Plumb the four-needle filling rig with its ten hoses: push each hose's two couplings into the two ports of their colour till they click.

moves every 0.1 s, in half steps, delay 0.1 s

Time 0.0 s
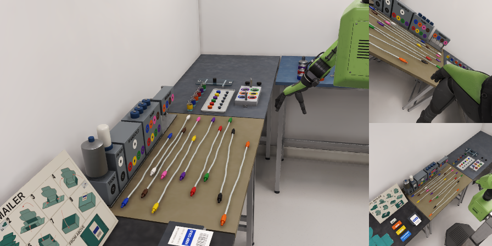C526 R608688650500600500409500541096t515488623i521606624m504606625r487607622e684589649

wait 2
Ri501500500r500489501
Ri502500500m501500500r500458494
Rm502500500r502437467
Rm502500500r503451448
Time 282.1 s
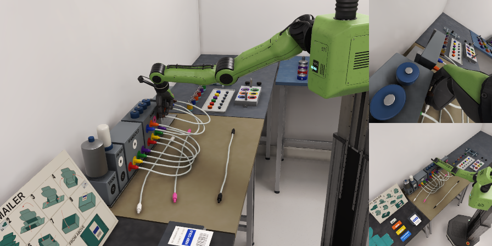C526 R465688656485596478536526590018t515531623i524564625m506565625r490541564e536632630

R506496504t500499500i499500500m500501500
R508478507502500498500m500499500
R511458509504500498500
R524444508510496497500
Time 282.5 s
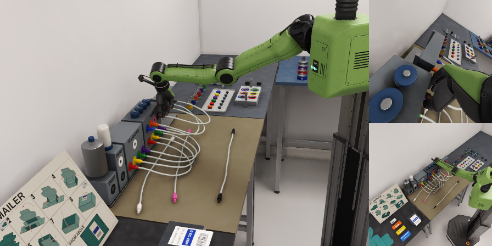C526 R466686658486597479536525590027t516526624i523568625m506568625r490540566e537632631

R538444505516488497500
R540468501520474501500
R534496498522460503500
R525516492520450503500
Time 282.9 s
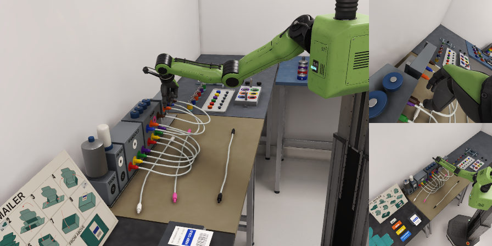C526 R473676660487598488528515595027t516526624i523567625m506568625r490540566e545639637

R519524487520446503500
R521524483518446501500
R524522476518448501500
R528520468516448501500
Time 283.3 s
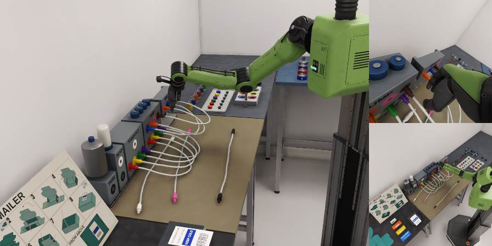C526 R478680658488599498490501599027t515526624i523567625m506568625r490540566e559648644

R533518464516448499500
R537516458516446499500
R539516451514446499500
R546514445514446499500
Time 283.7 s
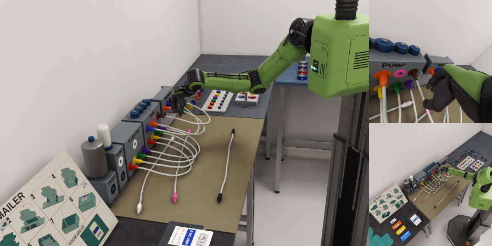C526 R485684651487599506453489587027t516526624i523567625m506568625r490540566e573652650

R548510443512448497500
R543506451510458497500
R533506462506470498500
R518504477502484500500
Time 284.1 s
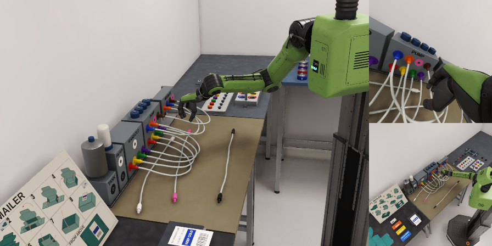C526 R495686641486598511424482563027t515526624i523567625m506568625r490540566e585653655

hold
hold
hold
hold
